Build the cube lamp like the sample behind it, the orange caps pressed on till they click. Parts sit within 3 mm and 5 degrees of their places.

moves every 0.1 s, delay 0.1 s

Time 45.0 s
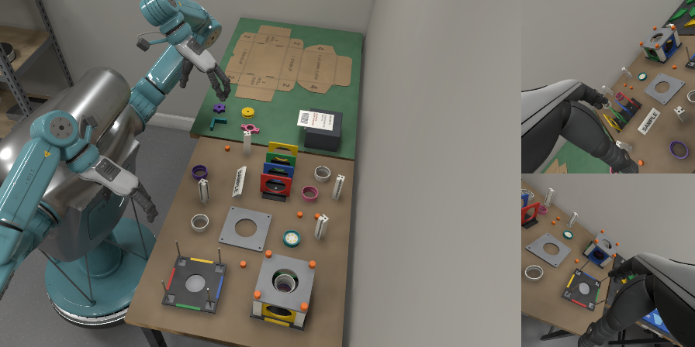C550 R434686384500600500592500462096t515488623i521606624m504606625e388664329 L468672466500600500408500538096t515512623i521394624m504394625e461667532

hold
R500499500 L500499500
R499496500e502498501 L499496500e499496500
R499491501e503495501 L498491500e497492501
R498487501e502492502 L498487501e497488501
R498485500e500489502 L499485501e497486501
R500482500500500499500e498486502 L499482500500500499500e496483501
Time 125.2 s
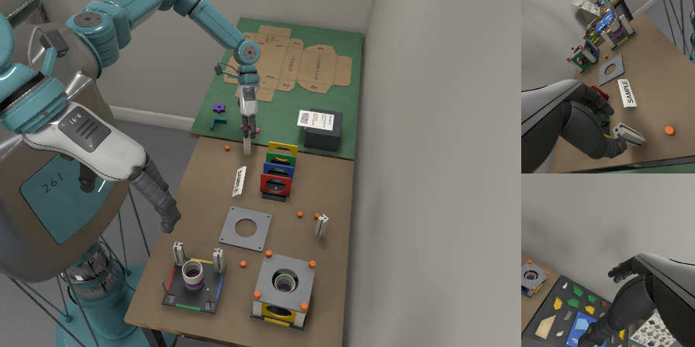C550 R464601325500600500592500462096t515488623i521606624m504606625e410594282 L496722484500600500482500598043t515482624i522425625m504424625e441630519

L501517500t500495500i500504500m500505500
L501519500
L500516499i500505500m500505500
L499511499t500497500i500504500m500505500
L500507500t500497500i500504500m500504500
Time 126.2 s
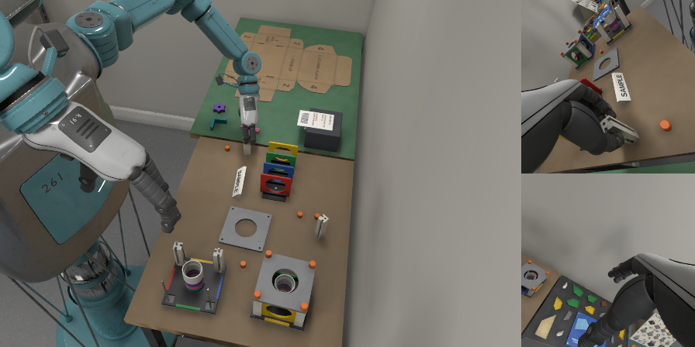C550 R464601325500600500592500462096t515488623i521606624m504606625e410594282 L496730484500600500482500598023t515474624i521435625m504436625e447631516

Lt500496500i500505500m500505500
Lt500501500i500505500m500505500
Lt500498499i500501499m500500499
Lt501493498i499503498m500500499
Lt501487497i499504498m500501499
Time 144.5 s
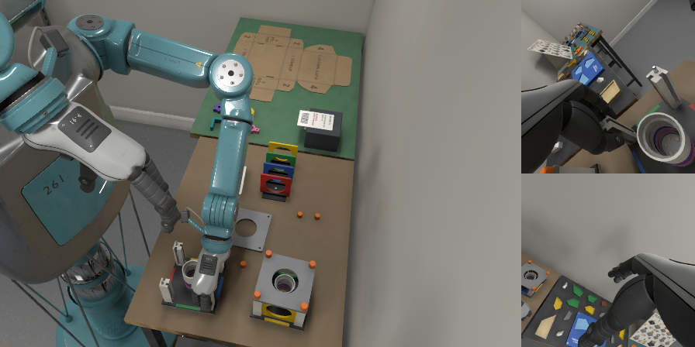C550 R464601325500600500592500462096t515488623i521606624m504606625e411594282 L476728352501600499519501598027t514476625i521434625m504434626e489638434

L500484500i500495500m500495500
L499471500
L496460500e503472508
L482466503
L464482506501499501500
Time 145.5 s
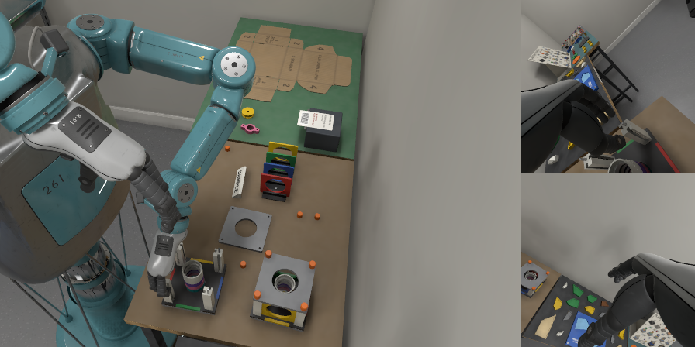C550 R464601325500600500592500462096t515488623i521606624m504606625e411594282 L453716356500600500516500599034t515478625i522429625m504429626e489639439

hold
hold
L500509500
L500517500500501501500
L499518500
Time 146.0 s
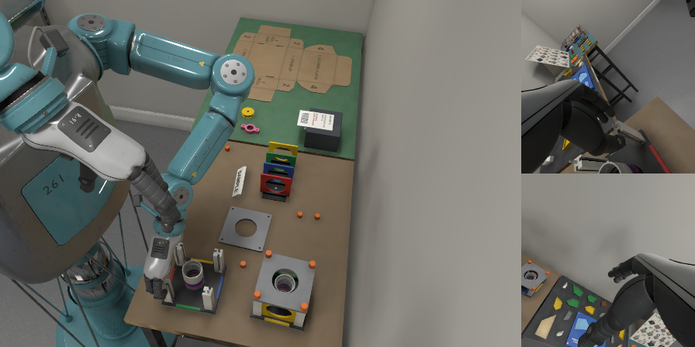C550 R464601325500600500592500462096t515488623i521606624m504606625e411594282 L452720356500600500516500599034t515478625i522429625m504429626e489643439

L500514500
L500508500
L500504500
hold
hold
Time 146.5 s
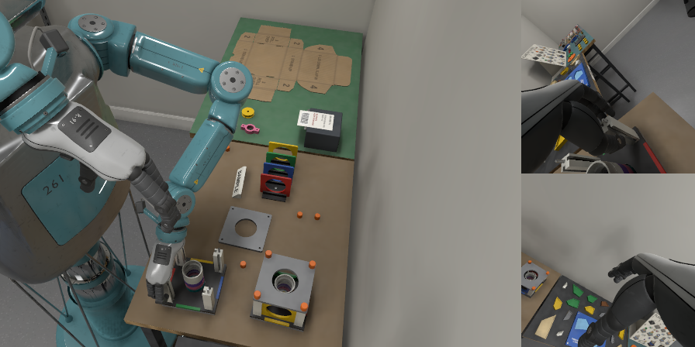C550 R464601325500600500592500462096t515488623i521606624m504606625e411594282 L452726356499600500517500599034t515478625i522429625m504429626e487647439

hold
Lt500493500i500505500m500506500
L500501500
Li500505500m500506500
Lt500495500i500505500m500506500
Lt500496500i500505500m500506500
Lt500498500i500506500m500506500
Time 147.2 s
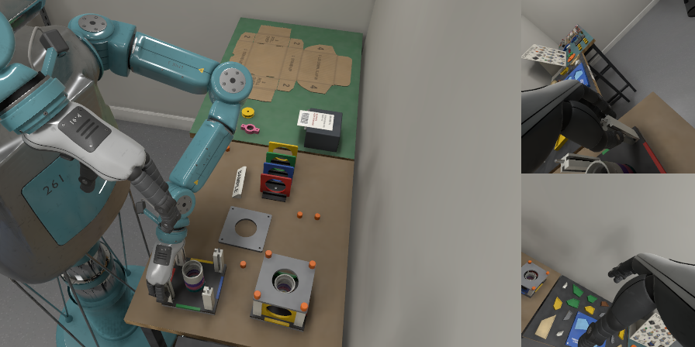C550 R464601325500600500592500462096t515488623i521606624m504606625e411594282 L452726356499600500517500599020t515471625i521435626m504436626e487647439

Li500502499m500502499
Lt500494498i499502499m500502498
Lt501489497i499504498m500503498
Lt501487496i499506498m500504498
Lt500489497
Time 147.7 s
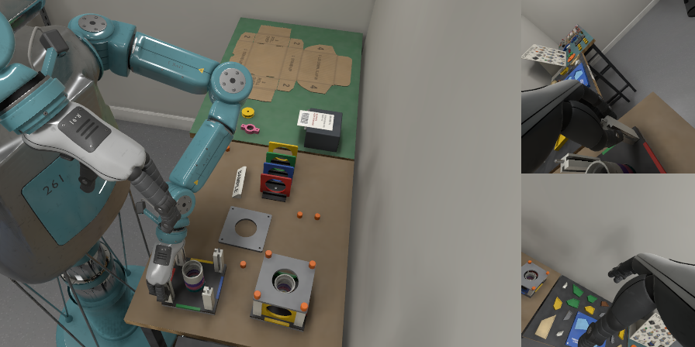C550 R464601325500600500592500462096t515488623i521606624m504606625e411594282 L452726356499600500517500599016t516469624i521438625m504438626e487647439

hold
hold
L500499500499501500500
L500499500499503500500
L500500500500503499500
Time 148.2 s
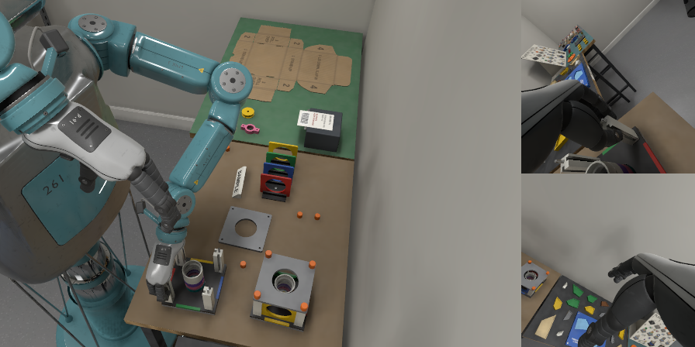C550 R464601325500600500592500462096t515488623i521606624m504606625e411594282 L452726356499600499518501598015t515469624i521438625m504438625e487647439

L500501500500503500500
L500502500500499500500
L500502500500496500500
L500502500500498500500
L500502500500502500500
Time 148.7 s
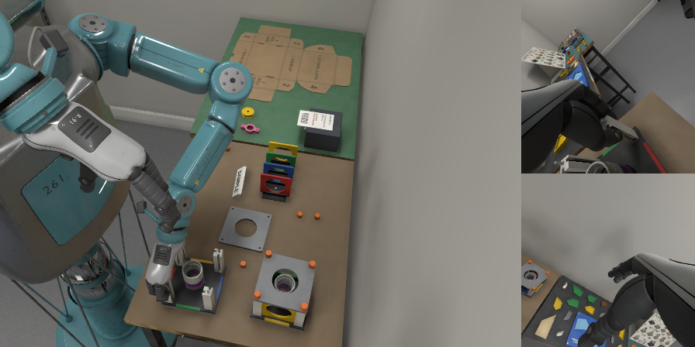C550 R464601325500600500592500462096t515488623i521606624m504606625e411594282 L452726356500600499518501598015t515469624i521438625m504438625e487648439

L500503500
L500505500500500500500
hold
hold
hold
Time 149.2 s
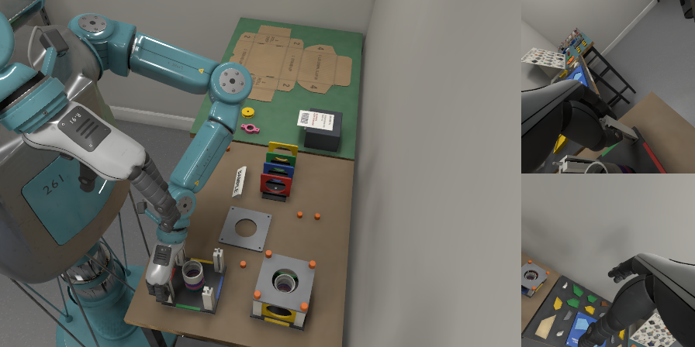C550 R464601325500600500592500462096t515488623i521606624m504606625e411594282 L452727356500600499520501598015t515469624i521439625m504439625e487648439

L500500501
L500497501
L500497500500499500500
hold
hold
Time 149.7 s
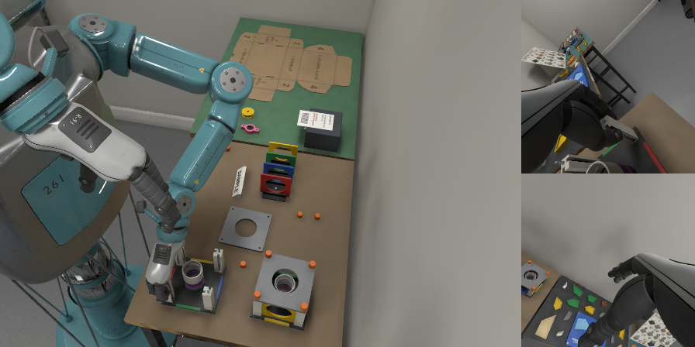C550 R464601325500600500592500462096t515488623i521606624m504606625e411594282 L452726356500600499519501598015t515469624i521439625m504439625e487648439

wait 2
L500501500500499500500
L500502500
L500502500
L500503500
L500503500
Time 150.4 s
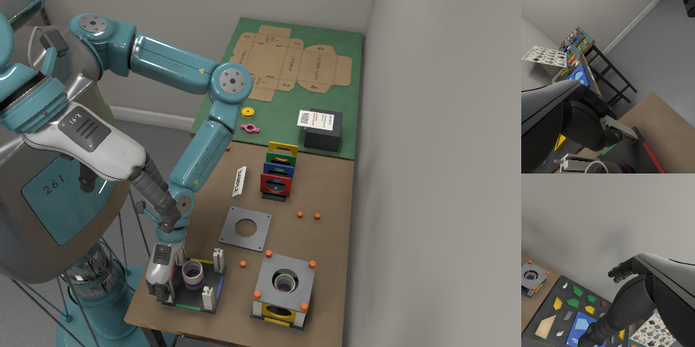C550 R464601325500600500592500462096t515488623i521606624m504606625e411594282 L452726356500600499518501598015t515469624i521439625m504439625e487648439

L500503500
L500503500
hold
hold
hold
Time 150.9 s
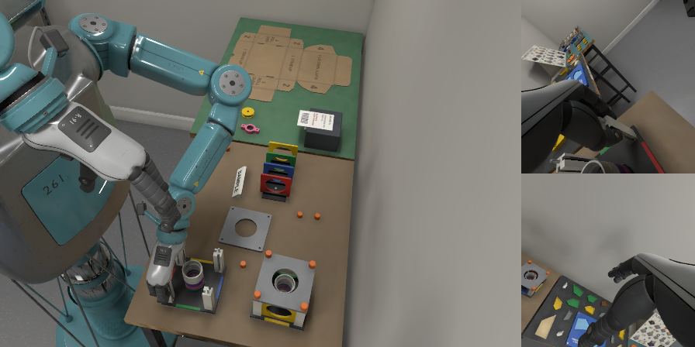C550 R464601325500600500592500462096t515488623i521606624m504606625e411594282 L452728356500600499518501598015t515469624i521438625m504438625e487649439

L500500500t500495499i500503500m500502500
L500501500t499500500i500501500m500501500
Lt500501500i500499500m500499500
Lt500501500i500498500m500498500
Lt500502500i500497500m500497500
Lt500503500i500497500m500497500
Lt500505500i500495500m500494500
Lt501500500i501500500m500499500
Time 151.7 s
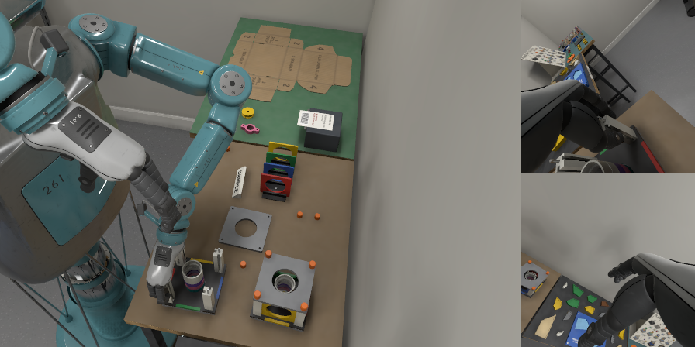C550 R464601325500600500592500462096t515488623i521606624m504606625e411594282 L452728356500600499518501598023t515473625i521435625m504435626e487650439

L500494500t500501500i500499500m500499500e502492497
L500485500e504486498
L500471500
L501457502i500499500
L508452511
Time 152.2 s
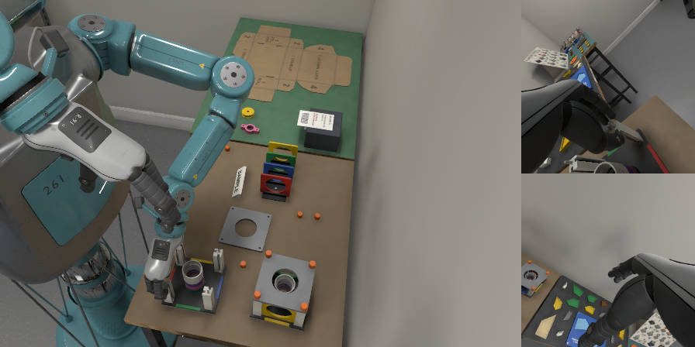C550 R464601325500600500592500462096t515488623i521606624m504606625e411594282 L452719357500600499518501598026t515474625i521433625m504433626e488644439

L517457524
L525468535
L531480543e496460546
L534490547e491468547
L535496547e487487551
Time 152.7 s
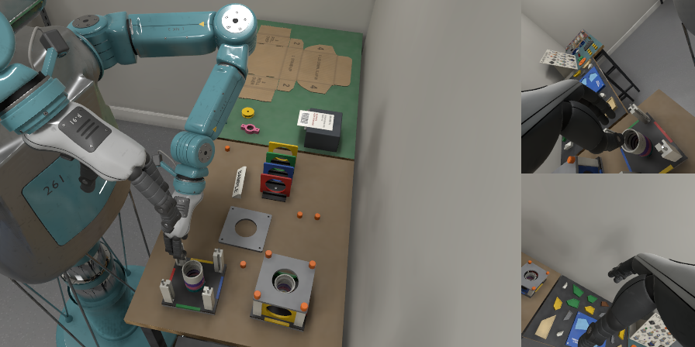C550 R464601325500600500592500462096t515488623i521606624m504606625e411594282 L464701373500600498518502598027t515474625i521432625m504433626e490624456

L534501548e483504552
L534505548501501500500e480511550
L534507548e479510542
L534510548
L534511547
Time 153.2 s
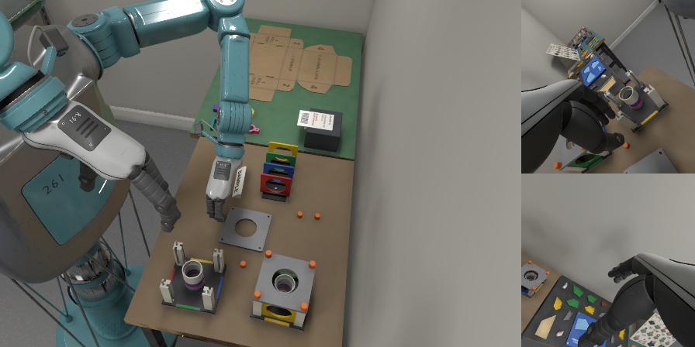C550 R464601325500600500592500462096t515488623i521606624m504606625e411594282 L484703398500600499518501598027t515474625i521432625m504433626e482623483

L534511547
L534511547
L534512547
L534514546e493506508
L533517546501501500500e498506502
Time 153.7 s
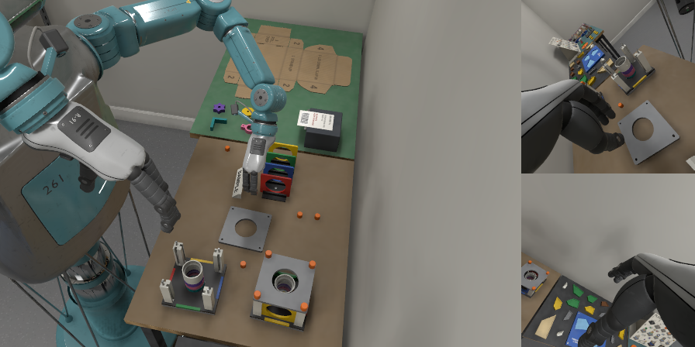C550 R464601325500600500592500462096t515488623i521606624m504606625e411594282 L503709422500600499518501598027t515474625i521432625m504433626e472630497

L531518542e501508498
L527520537
L519520526501500499500
L511517515
L505511506
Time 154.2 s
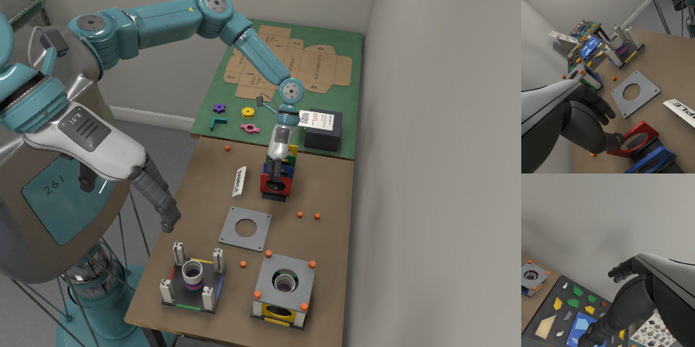C550 R464601325500600500592500462096t515488623i521606624m504606625e411594282 L517719441500600499519501598027t515474625i521432625m504433626e473635496

hold
hold
hold
hold
L500506500t500495500i500504500m500505500
L500512500t500494500i500505500m500506500
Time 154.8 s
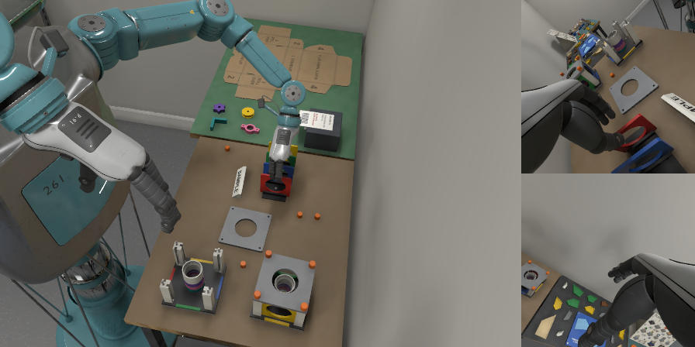C550 R464601325500600500592500462096t515488623i521606624m504606625e411594282 L518721442500600500519500598026t515474625i521432625m504433626e473637495

L500514500t500494500i500505500m500506500
L501511500t500495500i500505500m500506500
L500508500t500495500i500505500m500506500
L500505500t500495500i500505500m500506500
Lt500495500i500505500m500506500
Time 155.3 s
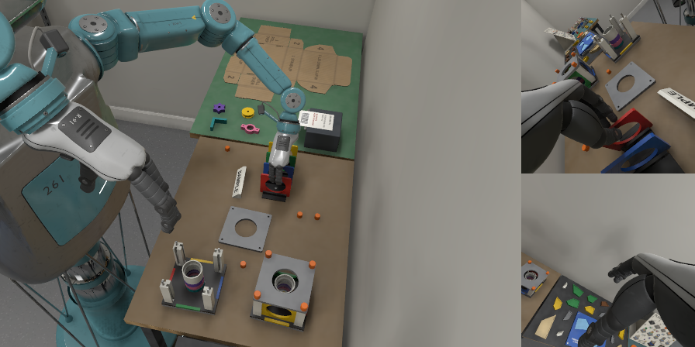C550 R464601325500600500592500462096t515488623i521606624m504606625e411594282 L518727442500600500519500598009t515465625i521441626m504443626e474640493

Lt500495500i500506500m500506500
Lt500498500i500506500m500502499
Lt500497499i500502500m501503499
L500499500t500492497i500502498m501504498
L500492500t501488496i500504498m501505498
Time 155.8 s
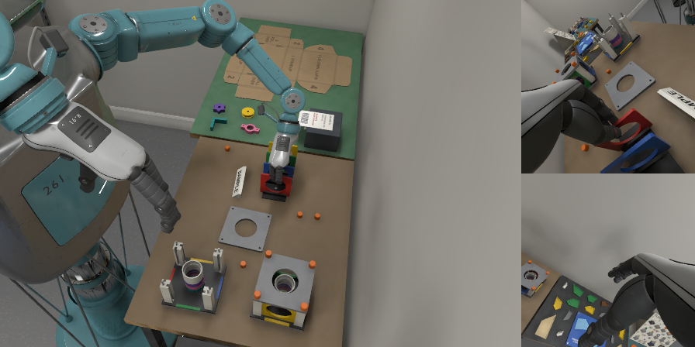C550 R464601325500600500592500462096t515488623i521606624m504606625e411594282 L518727441500600500519500598002t515463625i521446626m504446626e475640493

L498484498500501501500t501487495i500506497m500506497
L491475488498506501500t501488496
L482469476496512501500e500486503
L475469465495518501500e505488497
L471473459493523503500e509493490
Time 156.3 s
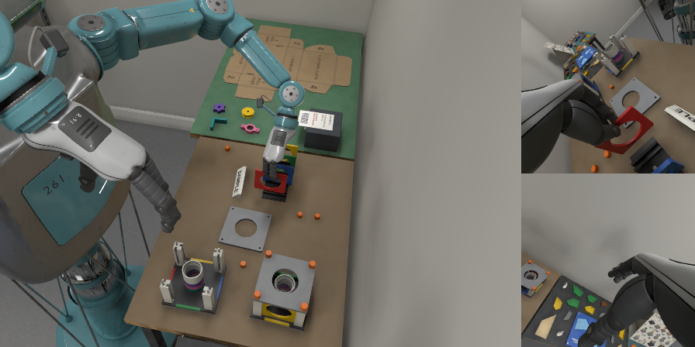C550 R464601325500600500592500462096t515488623i521606624m504606625e411594282 L513716434499600496531504595000t516461624i522446625m504447626e474636495

L469477456492527504500e514498482
L469479455492529505500e518501475
L469481454492530506500e522503467
L469483454493531507500e523504460
L469484454494532508500e523505452
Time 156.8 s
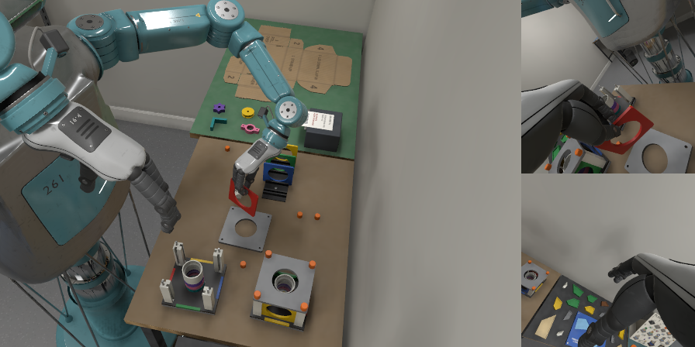C550 R464601325500600500592500462096t515488623i521606624m504606625e411594282 L494704411485598487573520566000t516461624i522446625m504447626e481634484

L469485454494532509500e521506445
L469486452495531510500e517508438
L468487451497530510500e512509432
L467490450498528509500e505509428
L467494451499525508500e497510428
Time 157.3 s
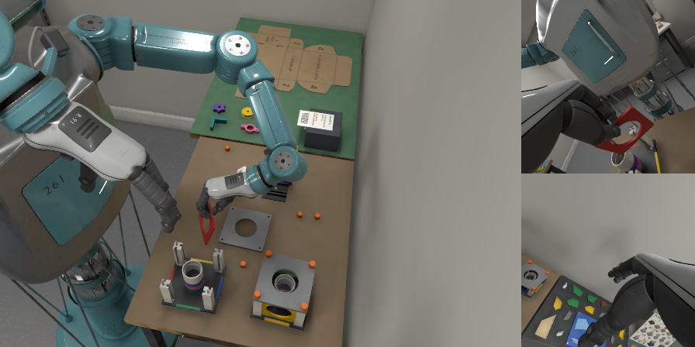C550 R464601325500600500592500462096t515488623i521606624m504606625e411594282 L476696386462592495591538514000t516461624i522446625m504447626e490638452

L470501455499520506500e490517434
L474509462500516504500e484521444
L484514476500510503500
L493514489500505502500
L498509497
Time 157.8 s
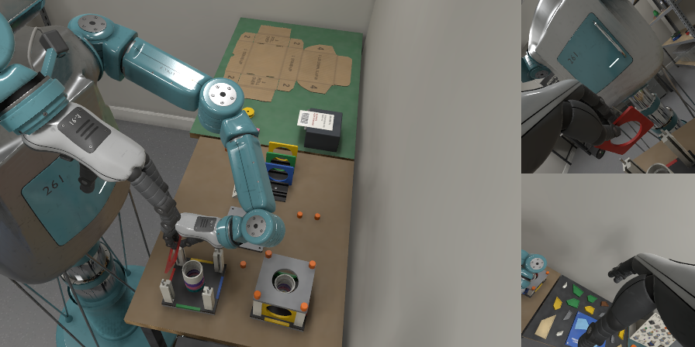C550 R464601325500600500592500462096t515488623i521606624m504606625e411594282 L462699368454588507587547486000t516461624i522446625m504447626e483646421

hold
hold
hold
L501506500496503504500
L502512500494506507500
L502513500496505505500
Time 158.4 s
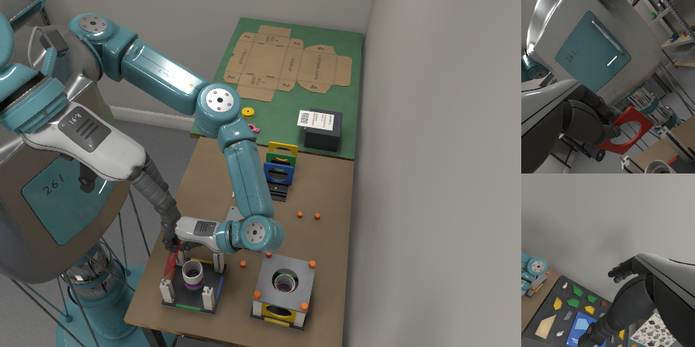C550 R464601325500600500592500462096t515488623i521606624m504606625e411594282 L462701368452587507586549483000t516461624i522446625m504447626e481649418

L502509500498502502500
L502506500
L503504500
L504502499
L503502499500500498500
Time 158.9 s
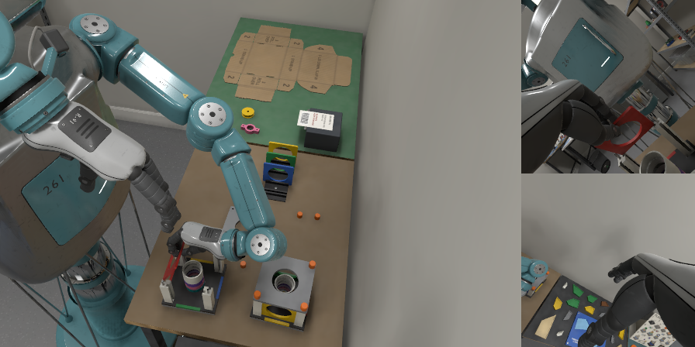C550 R464601325500600500592500462096t515488623i521606624m504606625e411594282 L463706368447585505582552478000t516461624i522446625m504447626e477653413

L497500500500500492500
L490496502499500485500e517489529
L485495503498500480500e519484533
L483496502497500478500
L481498502497500478500
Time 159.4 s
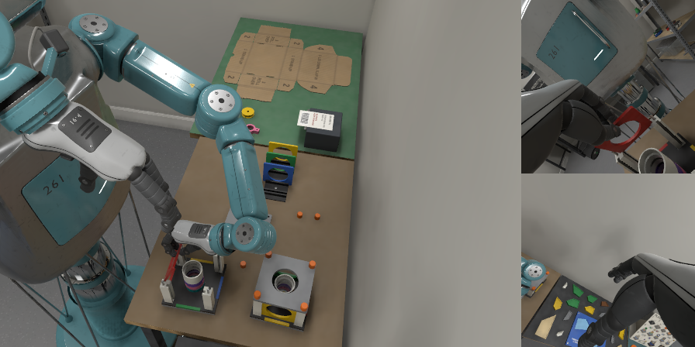C550 R464601325500600500592500462096t515488623i521606624m504606625e411594282 L460705368465594503591535476000t516461624i522446625m504447626e483648421

L481501503497500479500
L485504502498500487500
L492505501499500495500
L498504501
hold
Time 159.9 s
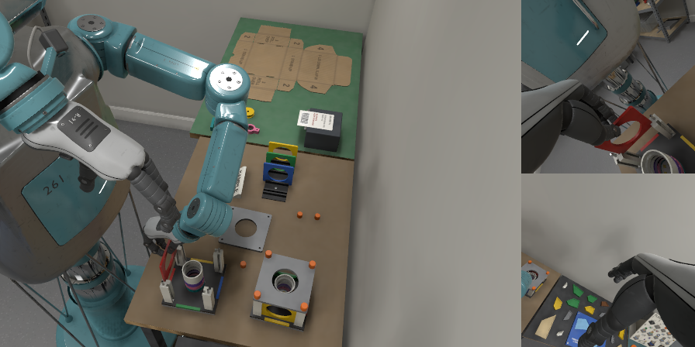C550 R464601325500600500592500462096t515488623i521606624m504606625e411594282 L454707369494600498597506475000t516461624i522446625m504447626e487642427

L500500500500500501500
hold
L499501500
L500509500
L501518500500500499500e498506496
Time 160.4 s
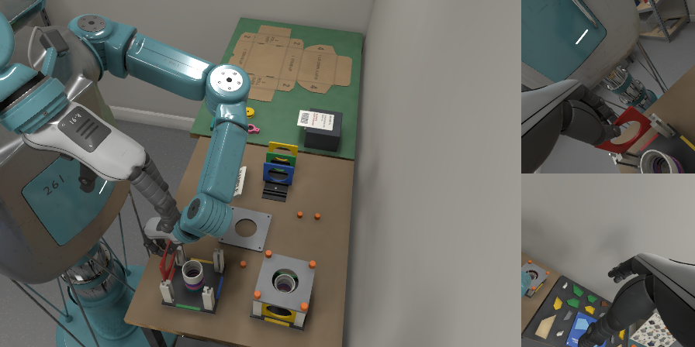C550 R464601325500600500592500462096t515488623i521606624m504606625e411594282 L453707369493600498597506475000t516461624i522446625m504447626e487642428

L500525500e496510495
L500527500e495513496
L500526500e495513496
L500522500
L500515500
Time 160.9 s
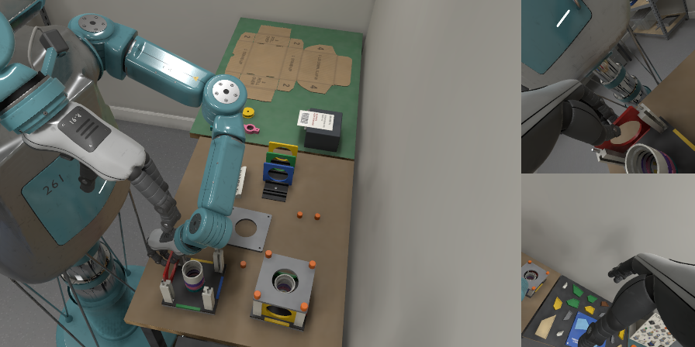C550 R464601325500600500592500462096t515488623i521606624m504606625e411594282 L454720369494600498597505475000t516461624i522446625m504447626e484648426

L500508500
L500504500
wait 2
Lt501492497i499505498
L500501500t500497499i500502499m500502499
Lt500501500i500499500m500499500
Lt500501500
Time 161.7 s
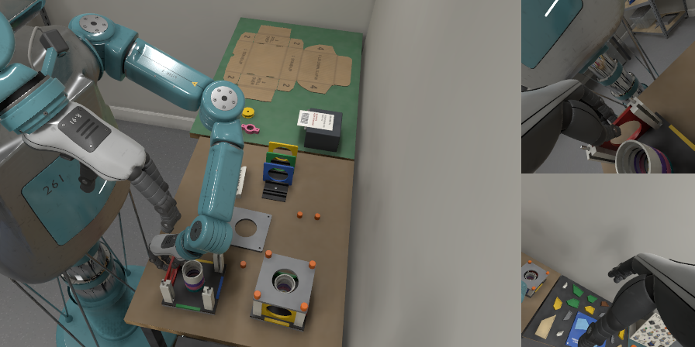C550 R464601325500600500592500462096t515488623i521606624m504606625e411594282 L454724369494600498597505475001t516462624i521445625m504447626e483651425

Lt500501500i500498500m500498500
Lt500502500i500497500m500497500
Lt500505500i500495500m500494500
Lt500501500i500498500m500497500
L500493500t500505500i500495500m500494499
L501484501500499500500t500508500i500491500m500491499
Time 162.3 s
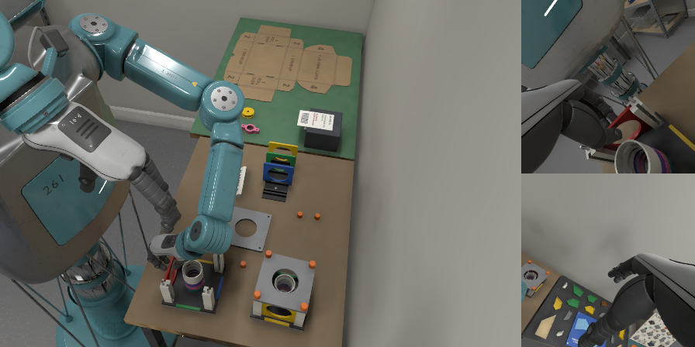C550 R464601325500600500592500462096t515488623i521606624m504606625e411594282 L454724369494600498597505475010t515466625i522441625m504441626e483651425

L508476511500494500500i500492500
L518473525500489500500
L528478538500483499500e512481554
L534487546501478499500e506484564
L537495550501474500500e499488566
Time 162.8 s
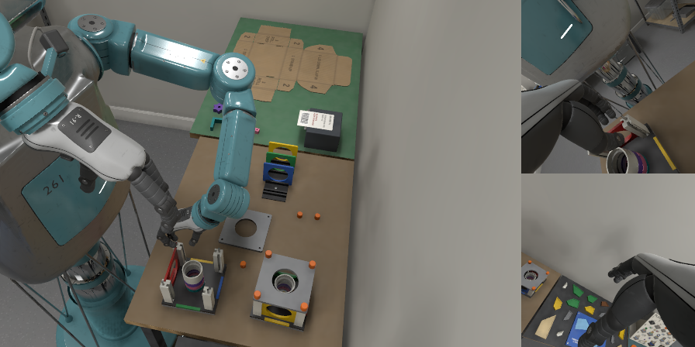C550 R464601325500600500592500462096t515488623i521606624m504606625e411594282 L463713381496600497600504495027t515474625i522432625m504432625e489643440

L538499551501471500500
L537502552501469500500
L537504551501467499500
L537505551502467499500e477492553
L537506551502467500500e476493545
